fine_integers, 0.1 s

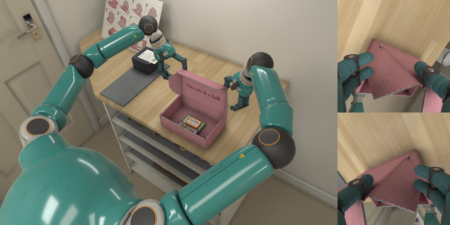R 645 -117 177, 11 41 -90, -42 -81 -42, 57, tips 0 -38 145, 12 36 146, -12 37 147. L 645 136 179, 13 -40 -91, 43 -80 41, 57, tips 0 38 146, 12 -36 147, -12 -37 147. Base. Camera -26 -443 913, 48 47 -74, 62 -78 -10
64539,-11691,17729,-26325,6096,-175,5710,0,-3769,14540,1152,3648,14632,-1151,3655,14668,64483,13602,17907,26359,6384,474,5748,0,3797,14580,1152,-3628,14677,-1151,-3695,14652,0,0,0

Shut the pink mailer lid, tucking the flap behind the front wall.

64460,-11482,17729,-26323,6101,-178,5713,0,-3776,14536,1151,3684,14636,-1151,3620,14665,64425,13245,17907,26360,6385,474,5697,0,3767,14577,1151,-3625,14684,-1151,-3706,14644,4,9,0
